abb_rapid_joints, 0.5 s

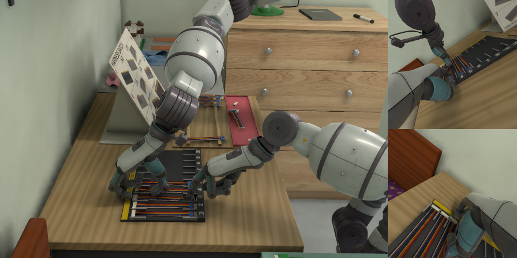R joints 85 5 -111 73 44 -57 85, 708 177 7, -12 -1 -99, 99 10 -12, 28, tips 24 24 133, 25 90 134, 8 54 93. L joints 5 32 -22 122 3 -66 38, 509 202 13, 7 -1 -100, -100 -2 -7, 0, tips 44 -96 117, 40 -135 150, 7 -50 81. Torso joints 543. Base. Camera 594 1237 697, -1 -91 -42, -100 0 3
T_ROB_R: MoveAbsJ [85.1,5.4,-110.7,73.1,44.4,-56.5,84.9], vmax, fine, tool0;
T_ROB_R: g_MoveTo 27.7;
T_ROB_R: Set_thumb [23.6,23.9,133.1];
T_ROB_R: Set_index [24.9,89.5,134.3];
T_ROB_R: Set_middle [8.2,54.3,92.9];
T_ROB_L: MoveAbsJ [5.2,32.2,-22.0,121.7,2.5,-66.3,38.5], vmax, fine, tool0;
T_ROB_L: g_MoveTo 0.0;
T_ROB_L: Set_thumb [43.9,-95.8,117.0];
T_ROB_L: Set_index [40.2,-135.5,149.9];
T_ROB_L: Set_middle [7.2,-49.7,80.5];
Set_torso [542.8];
Set_base [0.0,0.0,0.0];

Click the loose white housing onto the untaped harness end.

T_ROB_R: MoveAbsJ [85.1,5.6,-111.3,74.2,41.4,-56.7,87.4], vmax, fine, tool0;
T_ROB_R: g_MoveTo 26.4;
T_ROB_R: Set_thumb [23.9,25.8,133.1];
T_ROB_R: Set_index [24.6,90.1,134.8];
T_ROB_R: Set_middle [8.2,54.3,93.0];
T_ROB_L: MoveAbsJ [7.1,31.9,-23.0,119.9,4.9,-70.4,37.2], vmax, fine, tool0;
T_ROB_L: Set_thumb [43.8,-96.0,116.8];
T_ROB_L: Set_index [37.0,-114.3,155.9];
T_ROB_L: Set_middle [7.3,-49.8,80.4];
Set_torso [541.7];
Set_base [-0.1,0.0,0.0];
